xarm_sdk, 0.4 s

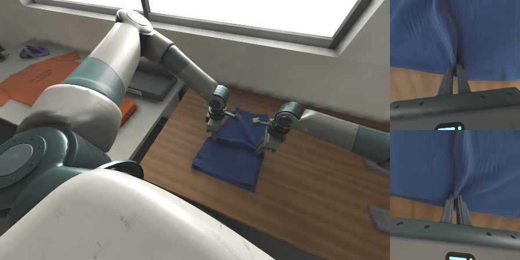R 548 -42 818, -1 5 -100, 98 18 0, 9. L 508 166 817, 1 -6 -100, -98 -18 0, 11. Base. Head 32 54. Camera 117 39 1434, 50 31 -81, 53 -85 0
right.set_servo_cartesian([548.3, -41.7, 817.8, -179.8, -3.2, 100.1])
right.set_gripper_position(57)
left.set_servo_cartesian([508.5, 166.4, 816.8, 179.9, -3.3, -79.8])
left.set_gripper_position(71)
base.move(0.0, 0.0, 0.0)
head.move(32.0, 53.9)

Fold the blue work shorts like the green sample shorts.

right.set_servo_cartesian([548.7, -43.9, 842.4, -179.6, -3.1, 100.2])
right.set_gripper_position(28)
left.set_servo_cartesian([510.0, 168.4, 841.1, 180.0, -3.2, -79.7])
left.set_gripper_position(41)
